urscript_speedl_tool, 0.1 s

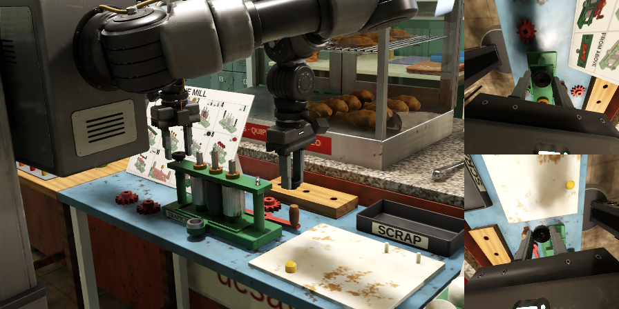R 106 401 1089, 0 100 0, -66 0 -75, 32. L -151 395 1306, 0 100 0, 86 1 51, 43. Base. Camera 557, -1 30 95, 100 5 0

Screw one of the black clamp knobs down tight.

speedl(in_tool([-0.159, 0.031, -0.076, 0.02, 0.01, -0.43]), a=5) # right
rq_move(204) # right
speedl(in_tool([0.000, 0.000, 0.000, 0.00, 0.00, 0.00]), a=5) # left
rq_move(156) # left
set_base([0.000, 0.000, 0.00])
